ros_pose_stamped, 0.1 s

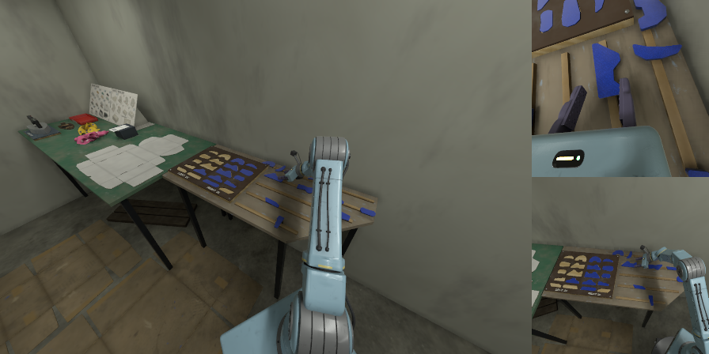R 662 -289 48, 75 40 -53, 47 -88 0, 51. Head -26 38. Camera 17 147 621, 71 -35 -62, -44 -90 0
pose: {position: {x: 0.6622, y: -0.2888, z: 0.0481}, orientation: {x: -0.849, y: -0.210, z: -0.470, w: 0.118}}
gripper: {position: 0.0515}
head: {pan: -0.455, tilt: 0.663}

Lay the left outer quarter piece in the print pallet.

pose: {position: {x: 0.6622, y: -0.2888, z: 0.0361}, orientation: {x: -0.849, y: -0.210, z: -0.470, w: 0.117}}
